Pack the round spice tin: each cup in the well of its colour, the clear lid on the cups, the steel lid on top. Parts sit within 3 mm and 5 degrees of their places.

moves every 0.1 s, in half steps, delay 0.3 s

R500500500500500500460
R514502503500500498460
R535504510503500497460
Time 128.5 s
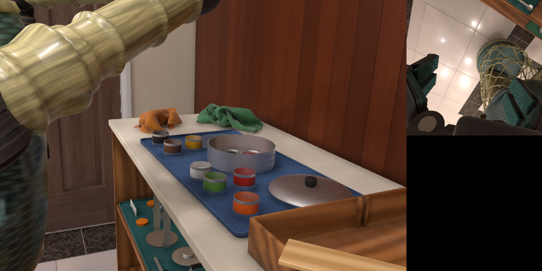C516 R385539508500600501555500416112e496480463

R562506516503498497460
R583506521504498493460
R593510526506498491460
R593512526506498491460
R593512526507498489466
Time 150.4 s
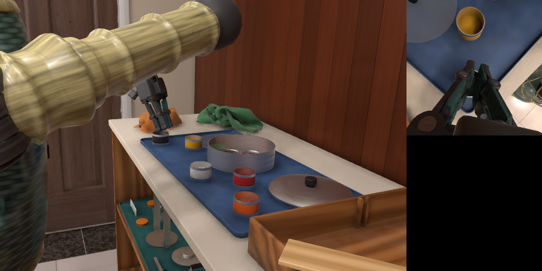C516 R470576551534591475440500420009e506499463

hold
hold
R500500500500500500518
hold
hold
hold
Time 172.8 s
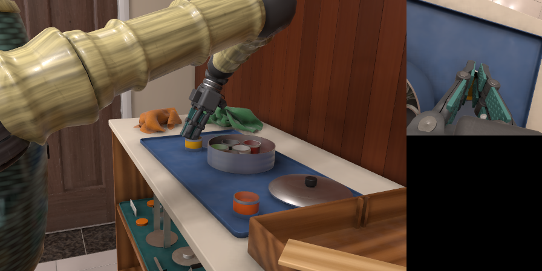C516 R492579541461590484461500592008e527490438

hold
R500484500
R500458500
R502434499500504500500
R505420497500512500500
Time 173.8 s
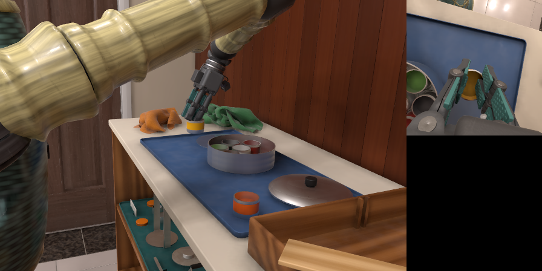C516 R494562540460591487468500595025e527481433

R594498448500526500500
R592500449500526500500
R592502449498526500500
R589500451498524500500
R587502454500520500500
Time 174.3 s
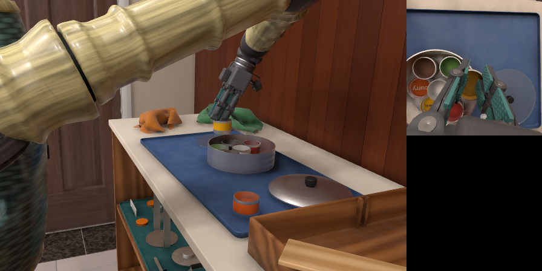C516 R516561529458591495489500599025e537479416

R570508463500516500500
R543514475500510498500
R519512488499506498500
R505506497
hold
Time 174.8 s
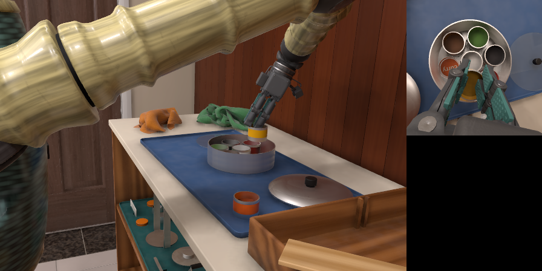C516 R539562516457590504510500600025e544480400

hold
hold
hold
hold
R498498501
hold
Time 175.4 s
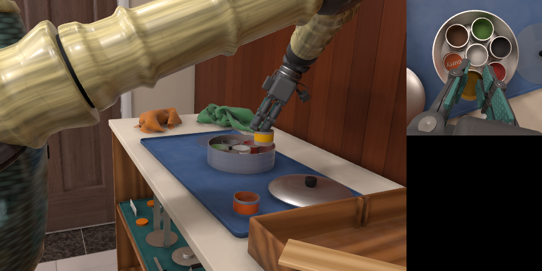C516 R542563514458591505513501599025e544480398

hold
R500498500
hold
R500502500
R500518500
R500534500502500500500
R500544500
R502546500502500500500
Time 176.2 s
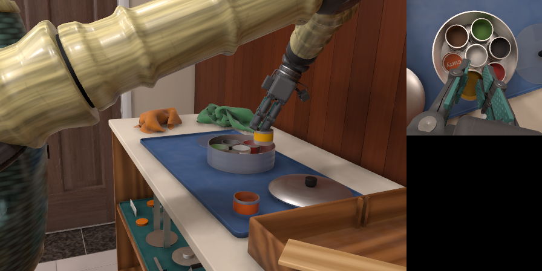C516 R541563514458591505513501599025e544480398

R500540502
R500530500
R498520500
R498512500
R500506500
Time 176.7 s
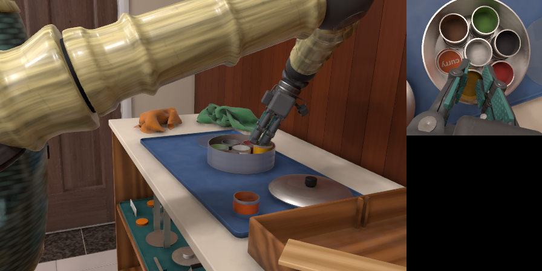C516 R542574515458590506512499599025e546486399

R500502500
hold
hold
R500500500500500500490
R500500500500500500490
R500500500500500500490
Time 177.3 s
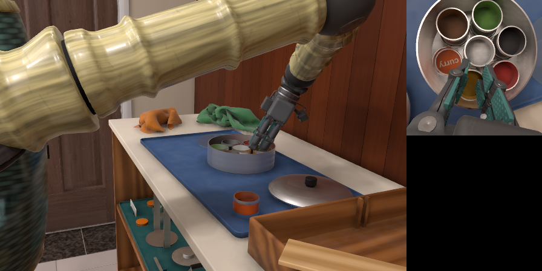C516 R542577515458590506513499599025e547487400

R500500500500500500492
hold
hold
R498486501
R498466501
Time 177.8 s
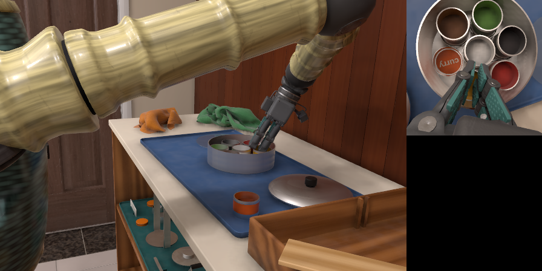C516 R542578515458590506513499599009e547487400

R496452489
R495452470500504500500e496462464
R488464446500508500500
R481482422500510500500
R478494407500512502500
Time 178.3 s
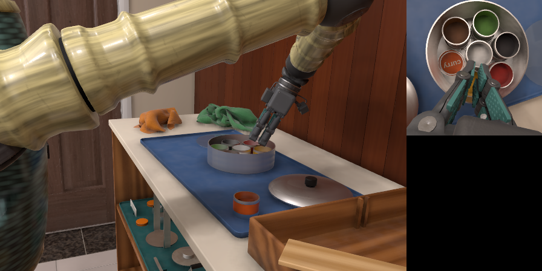C516 R541570513458590506513499599009e546484398

R477498404500514502500
R477500404498516500500
R477498404498516500500
R477498404498516501500
R477498404498516501500
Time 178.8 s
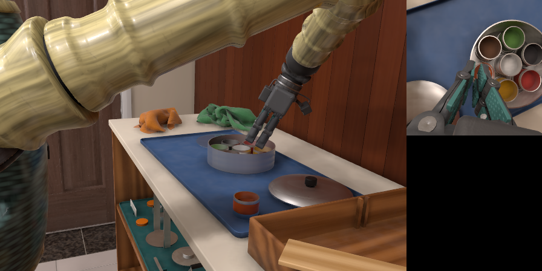C516 R536567490459590512524499597009e547475375

R477498404498516501500
R477498406498516500500
R477500404498516500500
R477498404498516501500
R478502409500514502500
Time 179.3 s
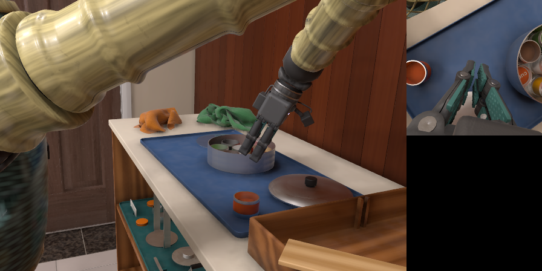C516 R529567464461590517540500592009e544469347

R481506415498510500500
R484512435498508500500
R491518461498506500500
R496518483
hold
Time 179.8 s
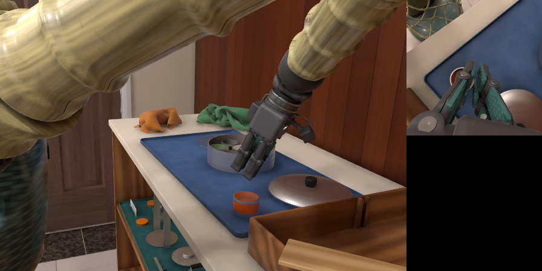C516 R523568440463590522551499586009e537468319

hold
hold
R499514506
R498528510
R498532510
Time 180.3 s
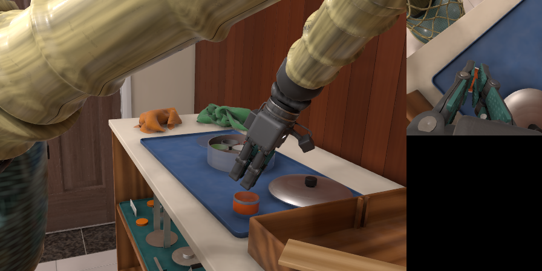C516 R523571436464590523553500585009e535470314

R497528505
R498522501
R500514500
R500506500
hold
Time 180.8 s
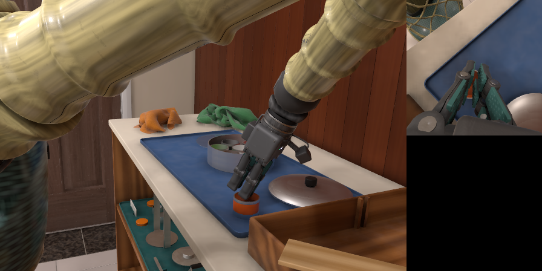C516 R522577438464590522553500585009e538471318

hold
R500500502500500500519
hold
hold
hold
R500488500
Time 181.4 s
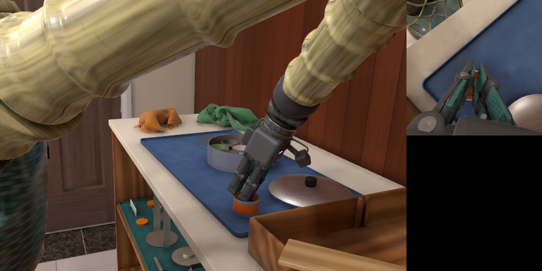C516 R522579438464590522553500585010e538471319

R500466502
R502446511500504500500
R504434526500508500500
R508438545498510500500
R509452566498512500500
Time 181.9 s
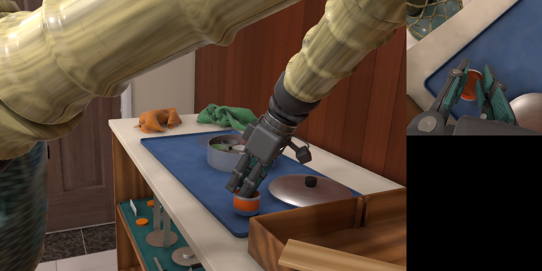C516 R522576438464590522553500585025e537470318

R512470583500514500500
R516482592502518500500
R517492596500520500500
R516498598500520500500
R516502600500518500500
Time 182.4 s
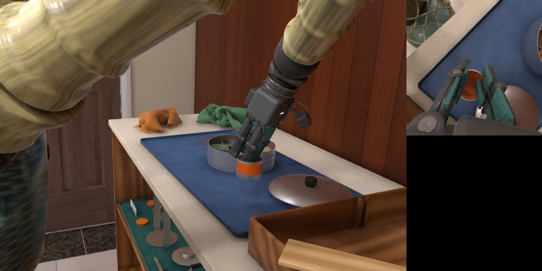C516 R525561454467591526562501578025e536460333

R516502598502518499500
R518500599502520499500
R518502599500520498500
R515504594500518498500
R513506585502514499500e509520566
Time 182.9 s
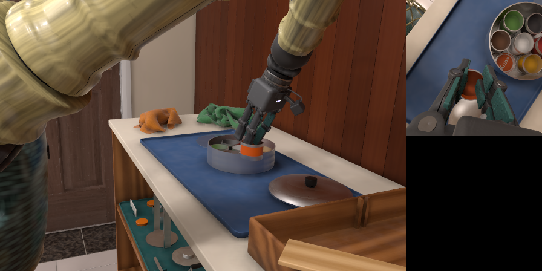C516 R529560478471591531574501567025e538457353

R511508566502510499500e518534545
R509514539502508500500
R504514519
hold
hold
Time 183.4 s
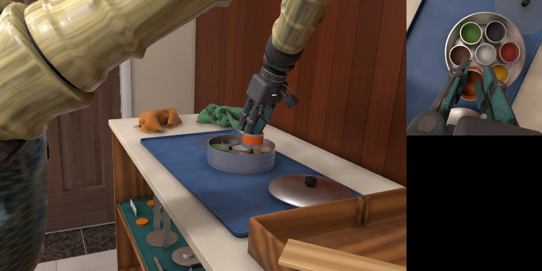C516 R534562503476591535583501555025e539460376

hold
hold
R500516500
R500536500500500498500
R500546498
